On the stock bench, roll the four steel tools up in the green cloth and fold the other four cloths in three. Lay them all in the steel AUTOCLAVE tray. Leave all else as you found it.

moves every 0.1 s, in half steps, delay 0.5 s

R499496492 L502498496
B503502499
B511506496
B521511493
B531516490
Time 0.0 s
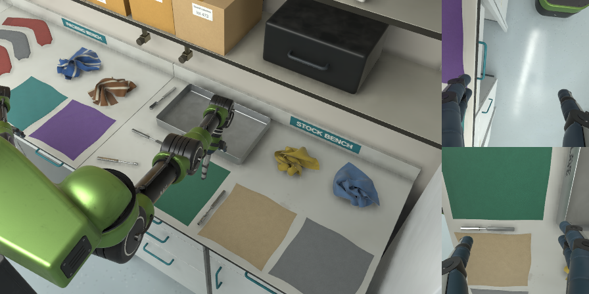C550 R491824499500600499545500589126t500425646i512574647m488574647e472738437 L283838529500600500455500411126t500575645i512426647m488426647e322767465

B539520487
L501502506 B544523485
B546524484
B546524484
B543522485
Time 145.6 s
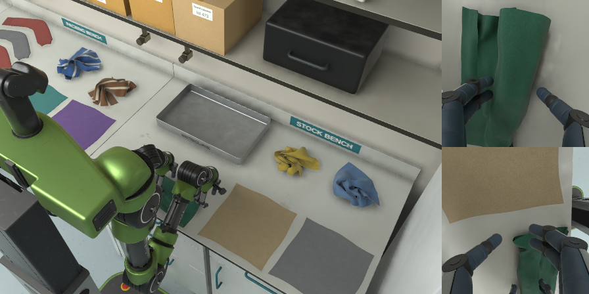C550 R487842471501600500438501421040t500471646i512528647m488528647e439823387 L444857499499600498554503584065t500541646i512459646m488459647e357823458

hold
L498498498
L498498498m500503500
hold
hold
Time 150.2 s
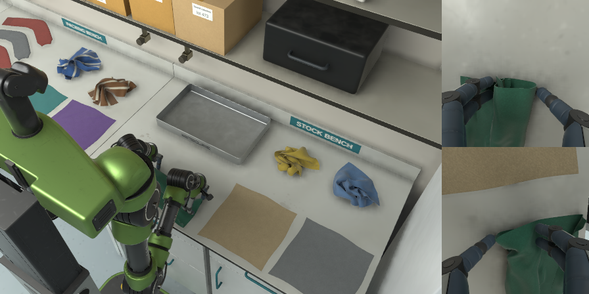C550 R474859475498600497438497421059t500461646i512538647m488538646e439822382 L427859512499600498560502580065t500541646i512459646m488459646e346823453

Rt500505500i500495500m500495500 L511500491t500495500i500505500m500505500
Rt500505500i500495500m500495500 Lt500495500i500505500m500505500
R498498500500498500500t500505500i500495500m500495500 Lt500495500i500505500m500505500
Rt500505500i500495500m500495500 L500500498t500495500i500505500m500505500
Rt500505500i500495500m500495500 Lt500495500i500505500m500505500
Rt500505500i500495500m500495500 Lt500495500i500505500m500505500
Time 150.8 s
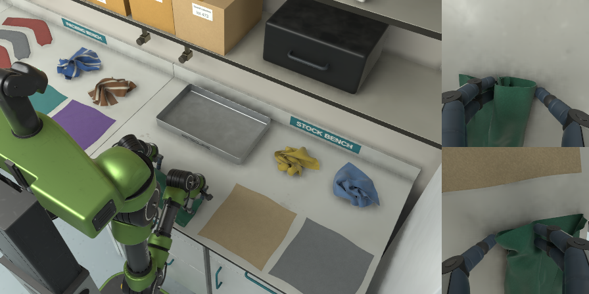C550 R474859475499600498440498420053t500465646i512534647m488535647e439822382 L428859511499600498558502581059t500538646i512462646m488463646e347823453

R498500498t500505500i500495500m500495500 Lt500494500i500505500m500505500
Rt500505500i500495500m500495500 Lt500494500i500505500m500505500
Rt500505500i500495500m500495500 Lt500494500i500505500m500505500
Rt500505500i500495500m500495500 Lt500494500i500505500m500505500
Rt500505500i500495500m500495500 Lt500494500i500505500m500505500
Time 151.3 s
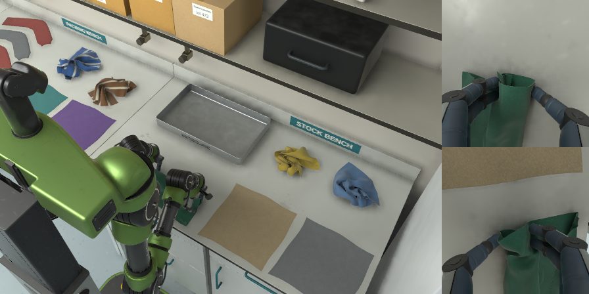C550 R474859475499600498441497419039t500472646i512528647m488528647e439822382 L428859511498600498558502582046t500532646i512469647m488469647e348823454

Rt500505500i500495500m500495500 Lt500494500i500505500m500505500
Rt500505500i500495500m500495500 Lt500494500i500505500m500505500
Rt500505500i500495500m500495500 Lt500494500i500505500m500505500
Rt500505500i500495500m500495500 Lt500494500i500505500m500505500
Rt500505500i500495500m500494500 Lt500494500i500505500m500506500
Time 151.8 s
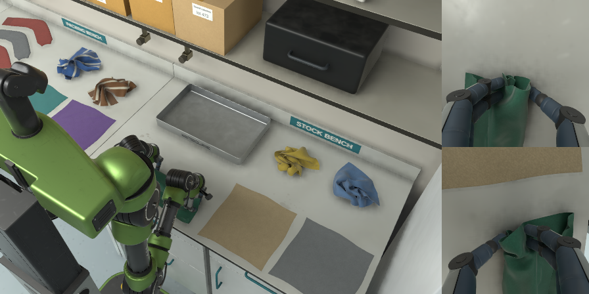C550 R473859475499600498441497419025t500479646i512521647m488522647e439822382 L428859511498600498558503582031t500525646i512476647m488476647e348823454

Rt500505500i500495500m500494500 Lt500494500i500505500m500506500
Rt500505500i500494500m500494500 Lt500494500i500505500m500506500
Rt500506500i500494500m500494500 Lt500494500i500505500m500506500
Rt500506500i500494500m500494500 Lt500494500i500505500m500506500
Rt500506500i500494500m500494500 Lt500494500i500505500m500507500
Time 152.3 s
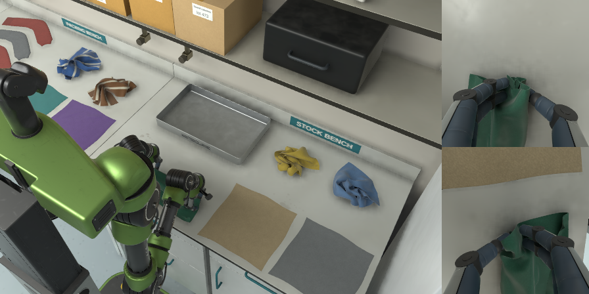C550 R473859475499600498441497419011t500487646i512514647m488516647e439822382 L428859511498600498558503581016t500516646i512483647m488482647e348823454

Rt500506499i500493499m500493499 Lt500493499i500505500m500507499
Rt500503499i500493499m500492499 Lt500493499i500506500m500508499
Rt500513493i500490495m500489495 Lt500497499i500507499m500503499
Rt500523487i500482491m500482491 Li500506498
Rt500531481i500477486m500477487 Lt500486493i500511495m500511495
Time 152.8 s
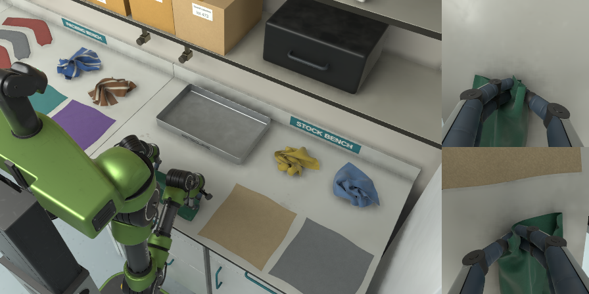C550 R473859475499600498441498419000t500493647i512507648m488510648e439822382 L428859511498600498558503581003t500509646i512490647m488488648e348823454

Ri500477487 Lt500477487i500518491m500519491
Rt500529482 Lt500470481i500523487m500525487
Lt500471482
Li500523488m500522489
hold
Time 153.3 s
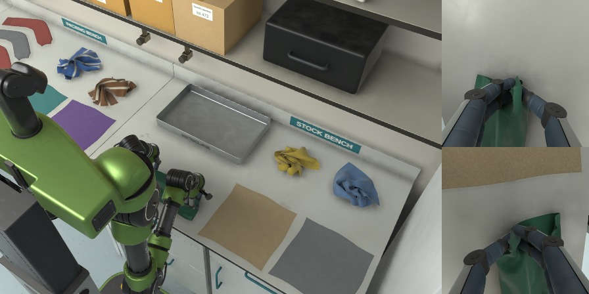C550 R473859475499600498441498419000t500494646i512505648m488507647e439822382 L428859511498600498558503581000t500507647i512492648m488490648e348823454

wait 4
R498496500 L498496498
R498490500 L500490498
R498484500 L500486498
R500480500 L500482498
R500480500 L500480498
R500480500 L500480498
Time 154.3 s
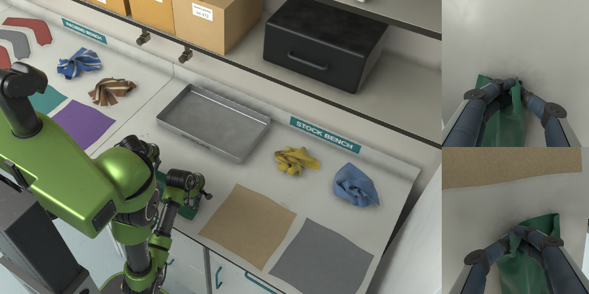C550 R473859475499600498441498419000t500494646i512505647m488507647e439822382 L428859511498600498558503581000t500506646i512492647m488492647e348823454

R498480500 L500480498
R500478502 L500480498
R500478504 L500480500
R502478504 L500480500
R503480506 L500480502
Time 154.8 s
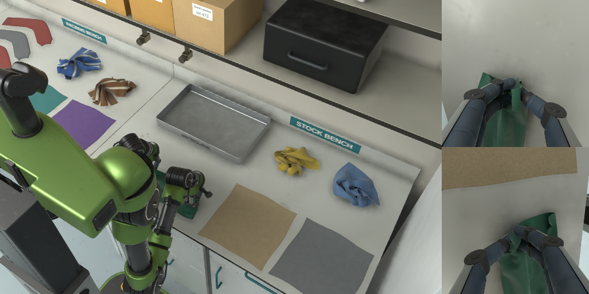C550 R473856476499600498441498419000t500494646i512505647m488507647e440822383 L429857511498600498558503582000t500506646i512492647m488493647e348823454

R503482506 L500480502
R503482508 L502480502
R503482508 L502480502
R503482508 L502480502
R505484508 L502482502
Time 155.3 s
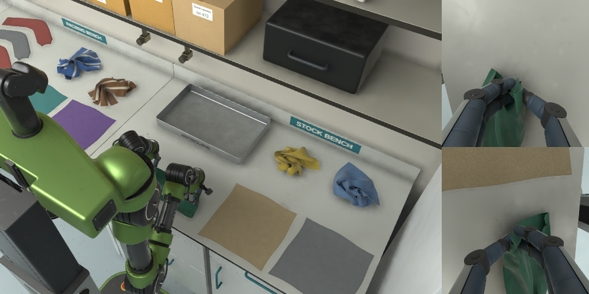C550 R474852477499600498441497419000t500495646i512505647m488507647e440823385 L429853511498600498558503581000t500506646i512492647m488493647e350824455

R502488504 L500488502
hold
hold
hold
hold
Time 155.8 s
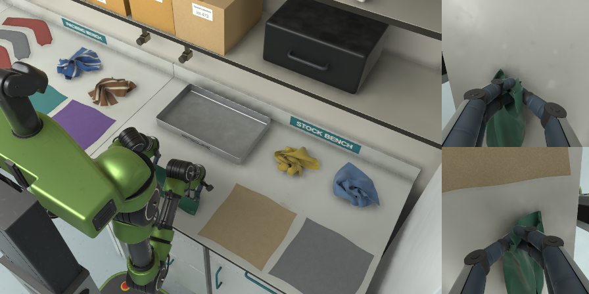C550 R475849478499600498441498419000t500495646i512505647m488507647e441823387 L429849511498600498558503582000t500506646i512492647m488493647e351824456

hold
hold
hold
hold
hold
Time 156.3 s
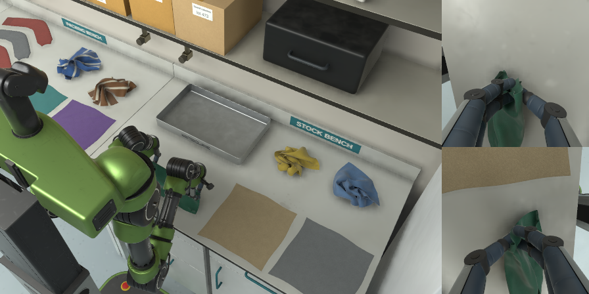C550 R475848479499600498441498419000t500495646i512505647m488507647e441823389 L429848512498600498558503582000t500506646i512492647m488493647e352823456

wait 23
Rm500478489
hold
hold
hold
hold
hold
hold
hold
hold
hold
hold
hold
hold
R502492504 L500492502500498500500
R505486508 L502486504
R509480513500498500500 L505478508500496498500
R512476517 L507476511
R514476519 L507474513500496498500
R512476519500498500500 L507476513500496500500
R512476521 L507474513500496500500
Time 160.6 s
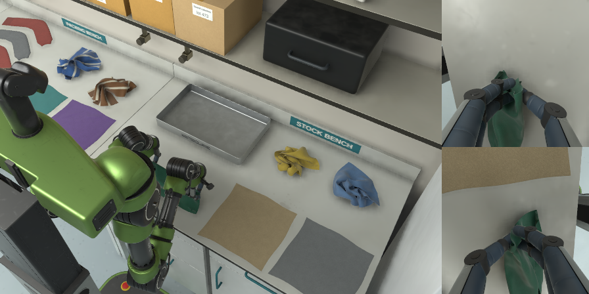C550 R475848479499600498441497419000t500495646i512505647m488507647e441823389 L430848512498600498558503582000t500506646i512492647m488493647e352823456

R512476519 L510476515
R512476521500498500500 L510476515500498500500
R512476521 L510478517500498500500
R512478523500498500500 L510478517
R514478523 L510478517500498500500
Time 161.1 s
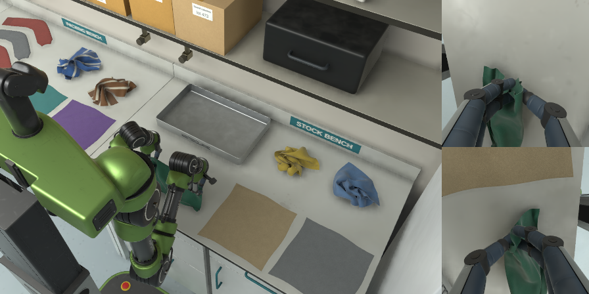C550 R477844482499600498442497419000t500495646i512505647m488507647e443823394 L431844514499600498556503583000t500506646i512492647m488493647e355823459

R514480523 L510478519
R514480521502498500500 L510480519
R512482521 L508482517502498500500
R510484517 L508484515
R507488511
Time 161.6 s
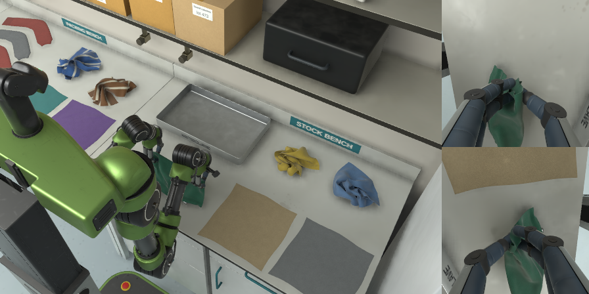C550 R480839487499600497443497418000t500495646i512505647m488507647e446823403 L433839518499600497554503584000t500506646i512492647m488493647e361823462

R503492506
hold
hold
hold
hold
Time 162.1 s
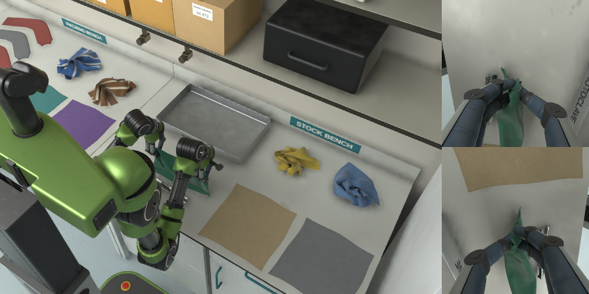C550 R483836491499600498443498418000t500495646i512505647m488507647e448823408 L435836522499600498553502585000t500506646i512492647m488493647e365822465

hold
hold
hold
hold
hold
hold
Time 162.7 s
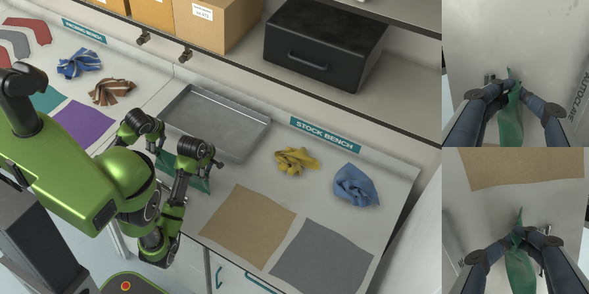C550 R483836492499600498444498418000t500495646i512505647m488507647e448823408 L436836522499600498553502585000t500506646i512492647m488493647e365822465

hold
hold
hold
hold
hold
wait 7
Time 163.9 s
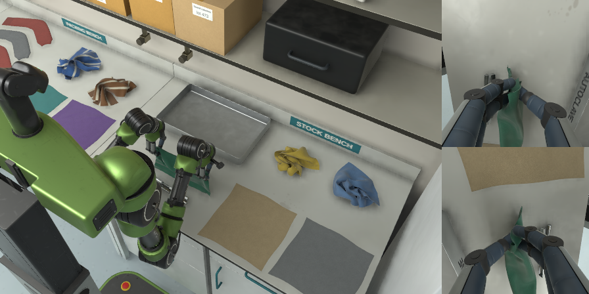C550 R483836492499600498444498418000t500495646i512505647m488507647e448823408 L436836522499600498553502585000t500506646i512492647m488493647e365822465

hold
hold
hold
hold
hold
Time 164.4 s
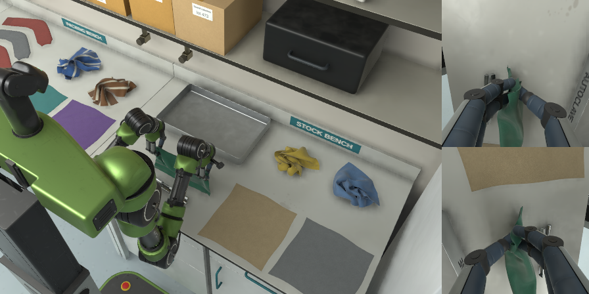C550 R483836492499600498444498418000t500495646i512505647m488507647e448823408 L436836522499600498553502585000t500506646i512492647m488493647e365822465

B500506500
B500518500
R496498500 B500533500
B500546500
L486500505498500498500 B500555500
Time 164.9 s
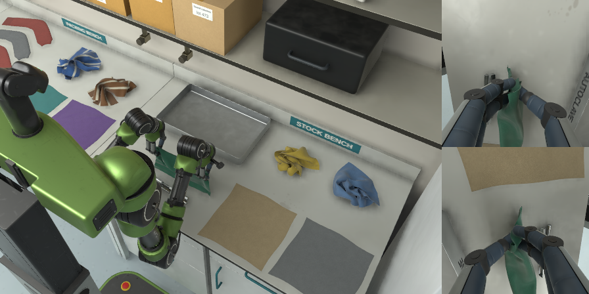C550 R483836492499600498444498418000t500495646i512505647m488507647e448823408 L436836522499600498553502585000t500506646i512492647m488493647e365822465

B500560500
B500559500
R504500496500500500500 B500553500
B500544500
B500532500
